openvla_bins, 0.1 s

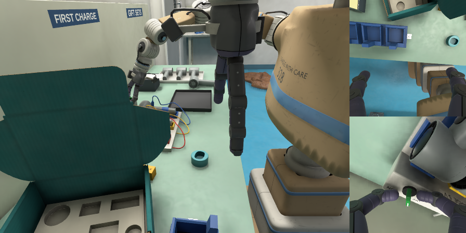R -197 -65 876, -40 84 37, 36 52 -78, 26, tips 0 -22 130, 0 21 131. L 77 -2 309, 5 88 46, 4 -47 88, 126, tips 0 75 146, 0 -74 147. Base. Camera 419, -5 -88 -47

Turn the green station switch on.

128 128 128 128 128 128 41 128 131 128 128 124 128 128 128 128 128 128 128 255 128 128 128 128 128 128 128 128 128
